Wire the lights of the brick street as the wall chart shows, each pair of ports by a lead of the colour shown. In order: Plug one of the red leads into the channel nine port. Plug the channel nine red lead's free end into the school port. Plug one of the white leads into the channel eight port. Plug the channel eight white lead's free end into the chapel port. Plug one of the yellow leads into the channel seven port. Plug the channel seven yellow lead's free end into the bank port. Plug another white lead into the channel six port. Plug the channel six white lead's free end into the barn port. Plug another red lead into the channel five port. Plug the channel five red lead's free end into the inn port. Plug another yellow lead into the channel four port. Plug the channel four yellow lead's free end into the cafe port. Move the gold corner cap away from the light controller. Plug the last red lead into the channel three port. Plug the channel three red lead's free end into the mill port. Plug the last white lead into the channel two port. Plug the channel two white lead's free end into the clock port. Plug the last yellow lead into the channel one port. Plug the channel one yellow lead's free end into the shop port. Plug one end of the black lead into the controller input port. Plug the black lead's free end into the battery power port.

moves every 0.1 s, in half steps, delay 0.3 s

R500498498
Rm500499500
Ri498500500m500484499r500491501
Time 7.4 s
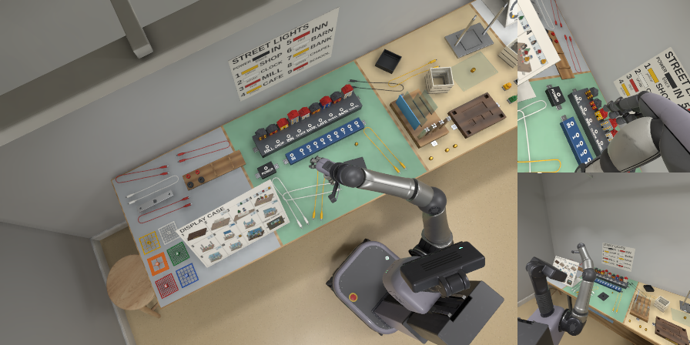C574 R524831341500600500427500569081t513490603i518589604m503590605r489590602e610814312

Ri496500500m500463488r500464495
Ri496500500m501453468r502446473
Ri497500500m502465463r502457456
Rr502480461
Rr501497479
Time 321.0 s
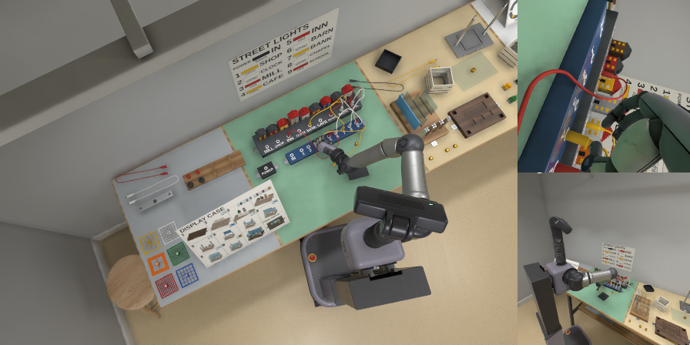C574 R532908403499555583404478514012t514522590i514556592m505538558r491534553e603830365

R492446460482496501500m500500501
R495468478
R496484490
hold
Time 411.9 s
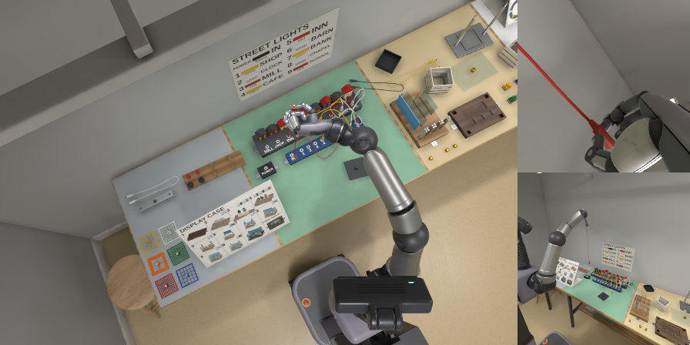C574 R497724358448493585415500448000t515530589i516547591m505538553r491536547e574761279

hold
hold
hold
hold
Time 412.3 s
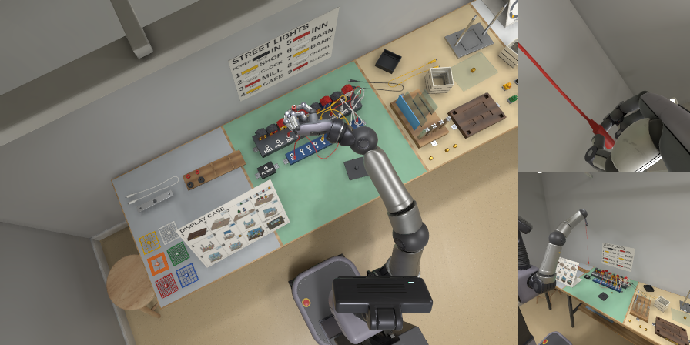C574 R497724358448493585415500448000t515530589i516547591m505538553r491536547e574761279

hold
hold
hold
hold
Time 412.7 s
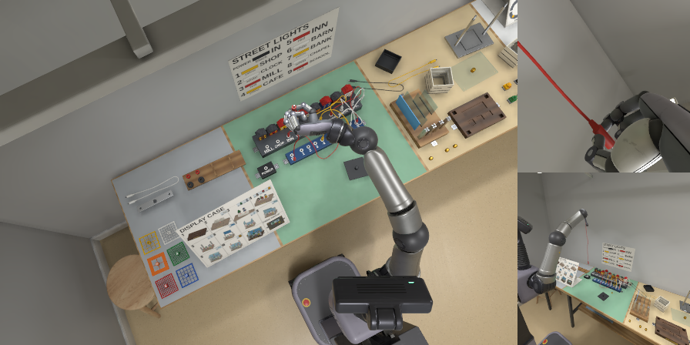C574 R497724358448493585415500448000t515530589i516547591m505538553r491536547e574761279

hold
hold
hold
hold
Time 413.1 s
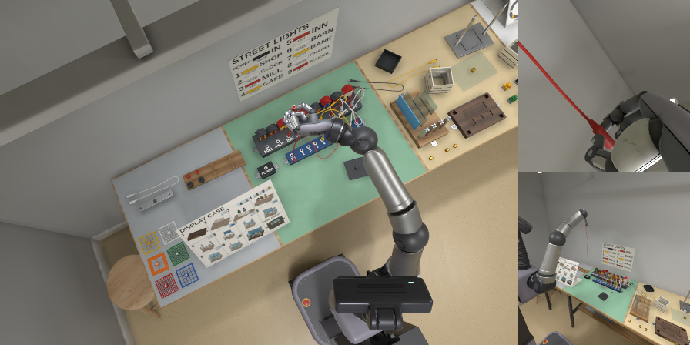C574 R497724358448493585415500448000t515530589i516547591m505538553r491536547e574761279

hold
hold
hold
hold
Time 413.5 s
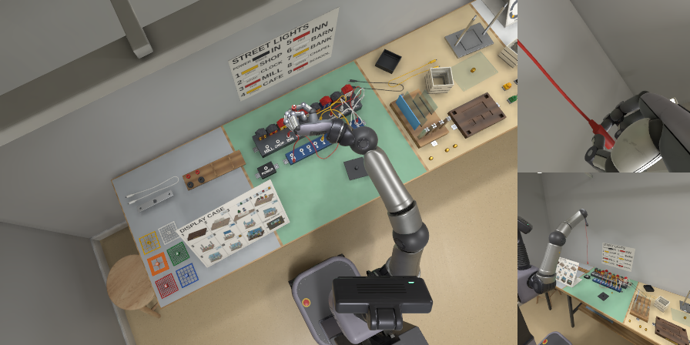C574 R497724358448493585415500448000t515530589i516547591m505538553r491536547e574761279

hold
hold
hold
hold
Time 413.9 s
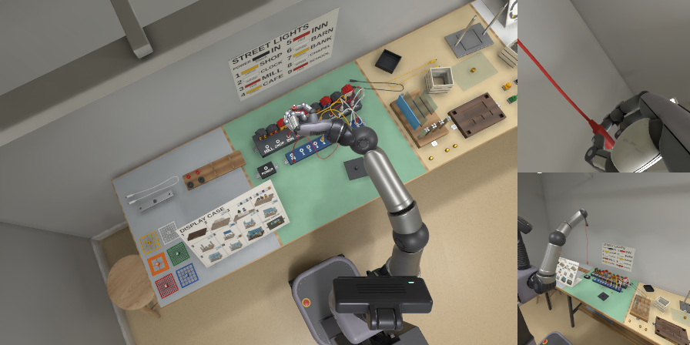C574 R497724358448493585415500448000t515530589i516547591m505538553r491536547e574761279

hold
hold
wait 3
R498506498498500498500
R498516500494498496500
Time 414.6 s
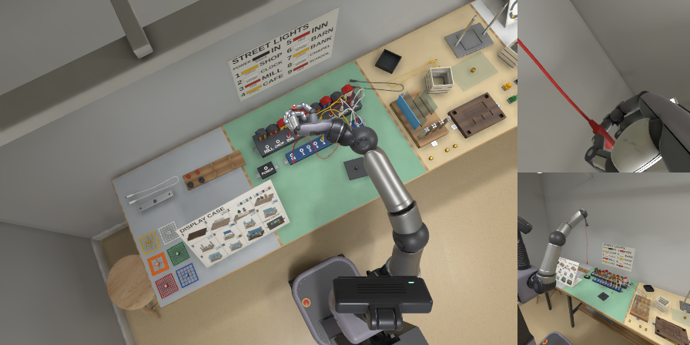C574 R497724358448493585415500448000t515530589i516547591m505538553r491536547e574761279

R496534502488496493500
R494552504484494489500
R492570506479492487500
R492582508475490483500
R492590508471490481500
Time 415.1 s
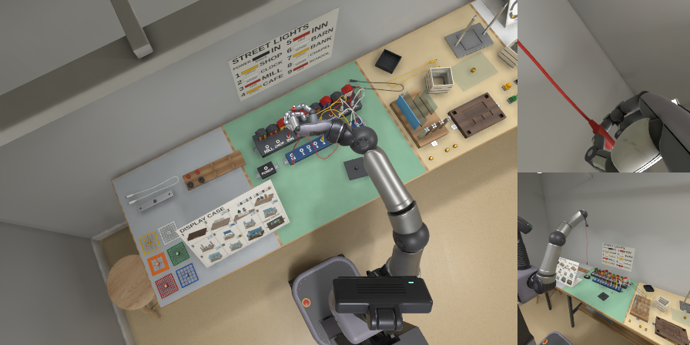C574 R497727358447497585415500447000t515530589i516547591m505538553r491536547e575761279

R492592508471490481500
R492594510471492479500
R492592510473494479500
R490592510473498479500
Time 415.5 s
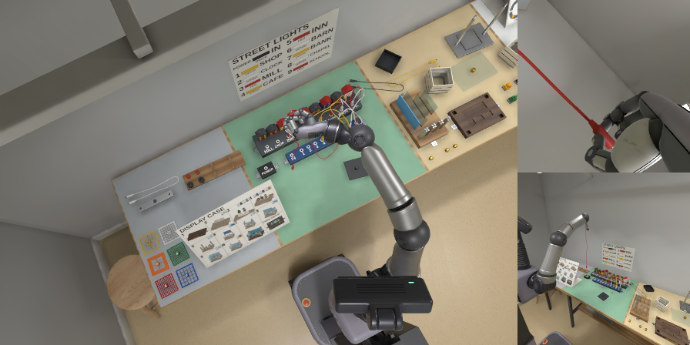C574 R496740359443512581418500443000t515530589i516547591m505538553r491536547e575762281

R490594508471500479500e477508511
R490594508471502481500e474508509
R490594510471504479500
R492596510471506479500
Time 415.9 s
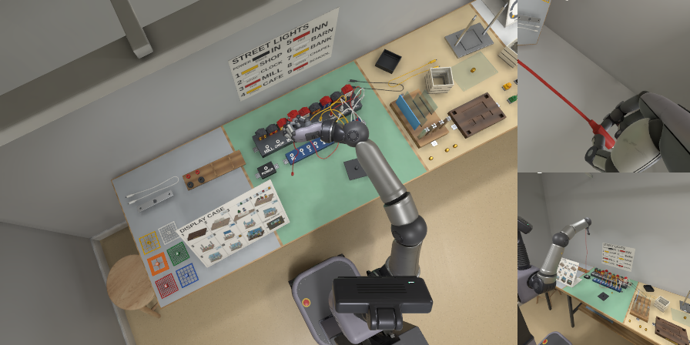C574 R495756361443532576420501440000t515530589i516547591m505538553r491536547e574763284

R492598510469508477500
R491606512465510476500
R493614512461512474500t501518488
R499620512457516474500
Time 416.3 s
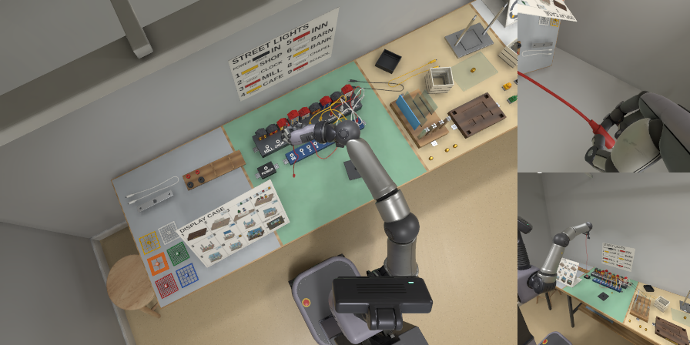C574 R494773363449550570419500441000t515530589i516547591m505538553r491536547e570765285

R509620512455518472500
R530616509453520472500
R552608504451520474500
R574600501449522476500e499520524
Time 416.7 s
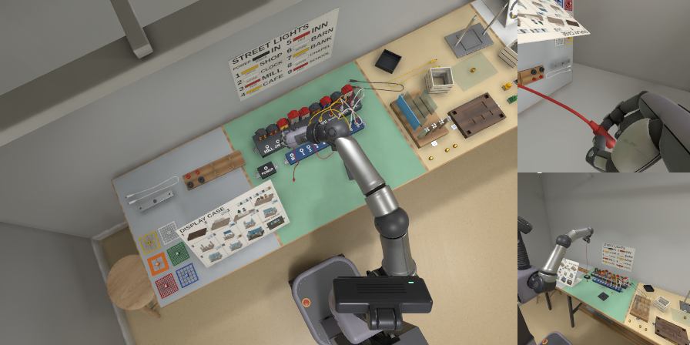C574 R493792365462570560415500447000t514530589i516547591m505538553r491536547e564769289

R592592496449524478500e509514522
R600588493449526480500e517512521
R605584489449526482500t505517490e525512523
R607584485449526484500
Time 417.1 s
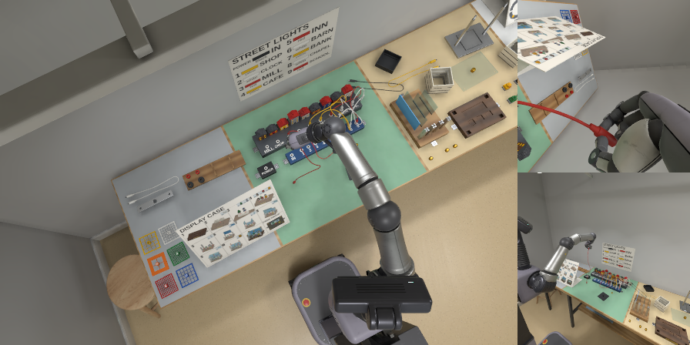C574 R501811366480589541410500457000t512531588i516547591m505538553r491536547e561773294

R609584481449528486500
R609584479451530488500
R609582475452530490500
R611584473454532492500
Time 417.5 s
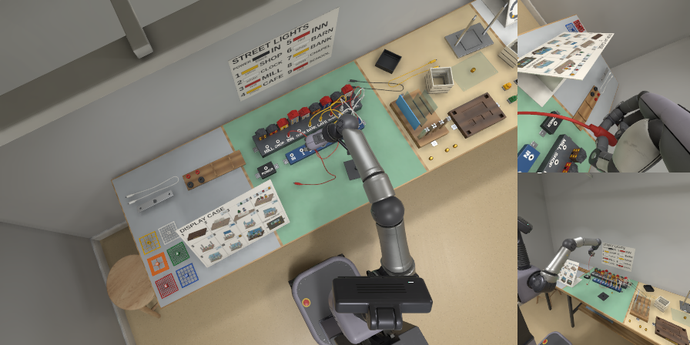C574 R518826365495599515404500471000t511531588i516547591m505538553r491536547e565775298

R613586471458536496500
R614588469462538498500e551514518
R610590467468542501500e551514514
R600596467476544501500e552512510
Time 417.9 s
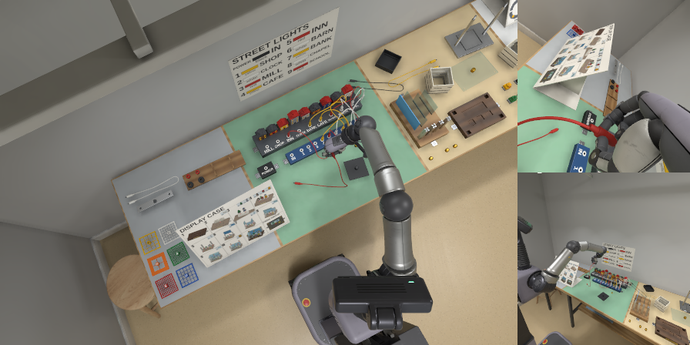C574 R537840361501599488401500488000t511531588i516547591m505538553r491536547e572777302

R588602466484550501500t506517490e554510507
R576608465492554500500e556510505
R566612467500558498500e556510501
R558616469506562496500e562512499
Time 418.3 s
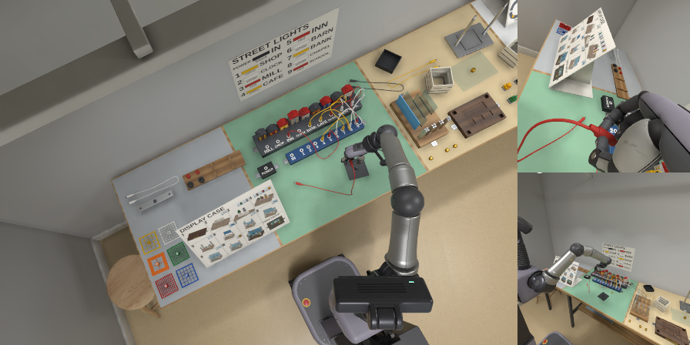C574 R553854356497595470400500508000t511531588i516547591m505538553r491536547e581779305

R553616472510564492500e570518499
R549614476515564489500e586526496
R547608478517562485500e605538491
R537588482515552485500e605542485
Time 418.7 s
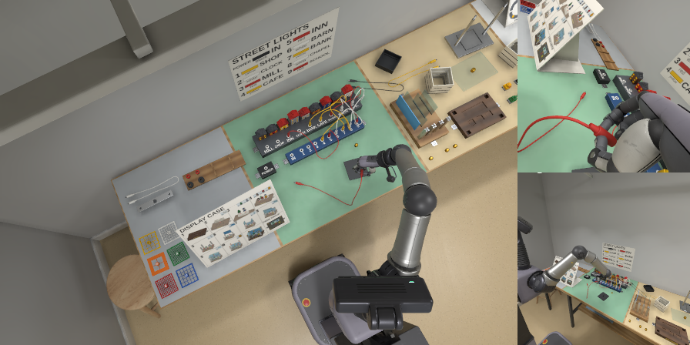C574 R567874351485594470409500542000t513530588i516547591m505538553r491536547e591781306

R527566485511538486500e595544482
R520548493509530488500e599552475
R518540491507526488500e628578454
R519540487502524490500e662626423
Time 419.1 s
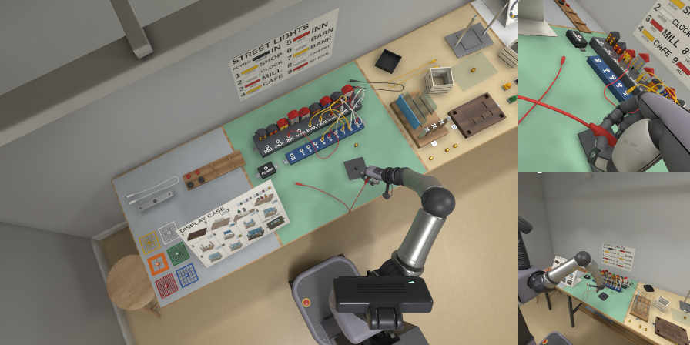C574 R575892349483597484430499571000t513530588i516547591m505538553r491536547e606787305

R511546484502526490500e646652421
R506554492507532488500e599644441
R504558502511540484500e554622464
R502562504511548484500e529612481
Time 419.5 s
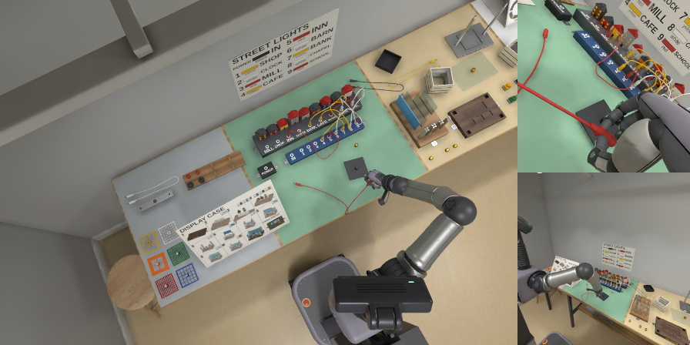C574 R579900347487599490443500582000t513530588i516547591m505538553r491536547e627798298

R500564502509552482500
R502562500507558484500t506518490e510650466
R502558498505560486500e500666450
R504548498502558490500e487658445
